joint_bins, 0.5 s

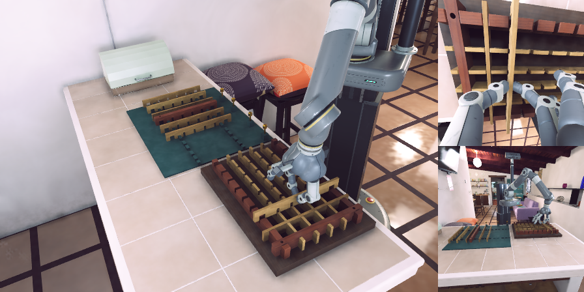R joints -9 47 -5 87 -19 58 115, 656 24 95, -7 -12 -99, -54 -83 14, 2, tips 0 -14 175, 30 95 176, 0 11 177, -30 95 176. Torso joints 862. Base. Camera 1379 244 794, -68 -45 -58, -51 86 -6

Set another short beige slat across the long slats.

129 133 128 127 130 123 129 0 128 128 128 128 128 128 128 128 128 128 128 128 128 128 128 128
